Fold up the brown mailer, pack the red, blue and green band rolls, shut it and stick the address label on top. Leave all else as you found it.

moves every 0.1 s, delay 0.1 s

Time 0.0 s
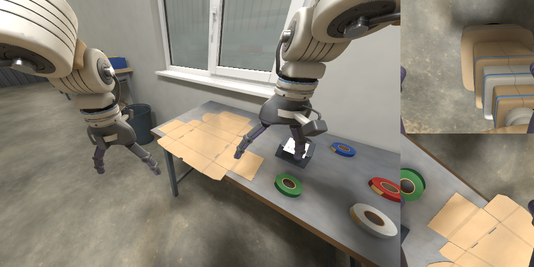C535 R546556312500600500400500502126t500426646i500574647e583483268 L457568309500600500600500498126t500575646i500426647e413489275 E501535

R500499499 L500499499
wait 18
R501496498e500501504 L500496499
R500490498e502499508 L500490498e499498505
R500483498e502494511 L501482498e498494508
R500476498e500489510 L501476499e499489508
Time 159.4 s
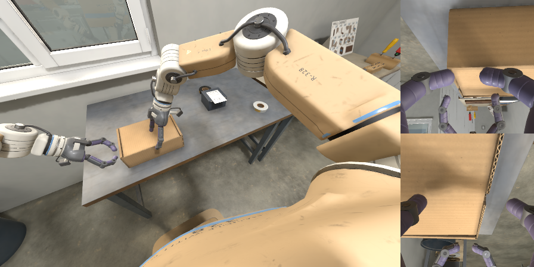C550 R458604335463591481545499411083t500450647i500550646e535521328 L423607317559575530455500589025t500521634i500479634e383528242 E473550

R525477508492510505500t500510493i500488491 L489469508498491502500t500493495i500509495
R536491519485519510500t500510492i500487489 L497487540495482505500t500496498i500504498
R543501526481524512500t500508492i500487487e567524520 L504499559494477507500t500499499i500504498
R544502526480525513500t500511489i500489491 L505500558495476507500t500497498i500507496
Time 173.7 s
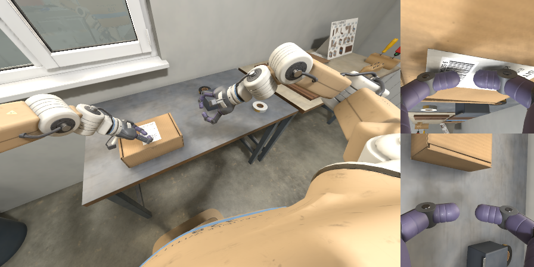C550 R504586353433568532466435568014t500485630i500515631e603550327 L447612343538582543427499568012t500514630i500485631e403532264 E473550

L491467488
L480458479t500501500i500500499
L468464467t500499497i500501498
L461473461
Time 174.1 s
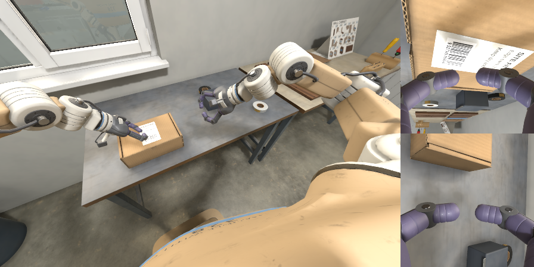C550 R505586352433568532466435568014t500485630i500515631e603549326 L444602338538582542427499568015t500517633i500485633e398525258 E473550

L460478461t500499498e469483462
L460480461e472483459
L459480460
L458480459
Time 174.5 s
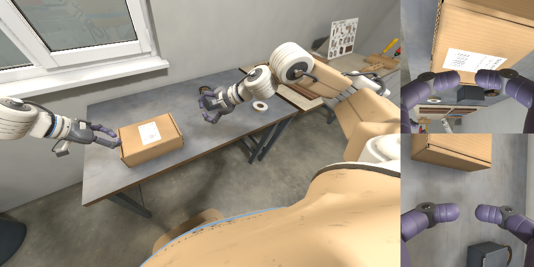C550 R505586352433568532466435568014t500485630i500515631e603549326 L426592320538582542427499568013t500515630i500486631e381516236 E473550

L462482463
L475488475
L491495490499501500500
hold
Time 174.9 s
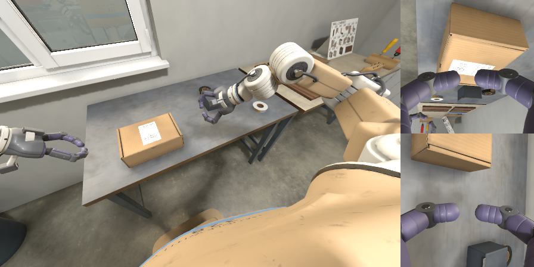C550 R505585352433568532466435568014t500485630i500515631e603550327 L414586309539582542427500568013t500515630i500486631e376515225 E473550

hold
hold
R500498498
L500498499
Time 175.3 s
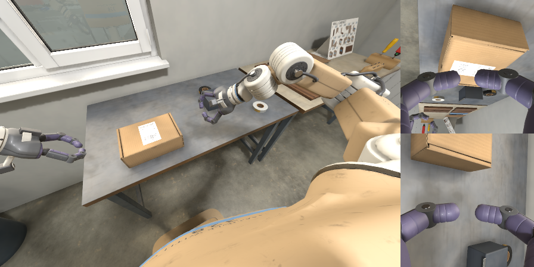C550 R505586352433568532466435568014t500485630i500515631e603550326 L414586309539582541427500569013t500515630i500486631e376514225 E473550

hold
L500498499
hold
hold
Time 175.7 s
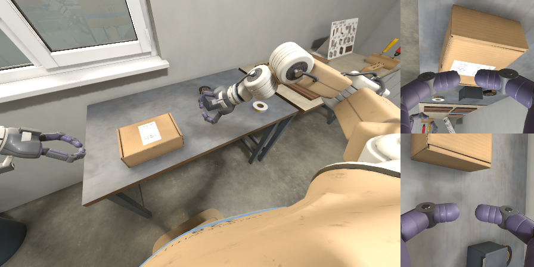C550 R505585352434568532466435568014t500485630i500515631e603550326 L413586309539582541427500569013t500515630i500486631e376514225 E473550

hold
hold
hold
hold
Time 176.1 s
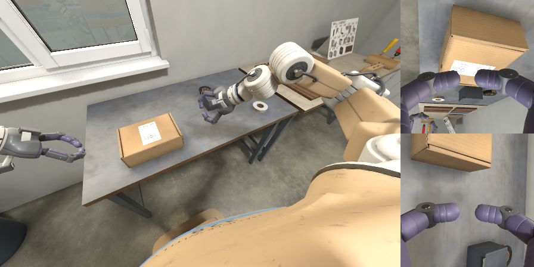C550 R505585352434568532466435568014t500485630i500515631e603550326 L413586309539582541427500569013t500515630i500486631e376514225 E473550

done
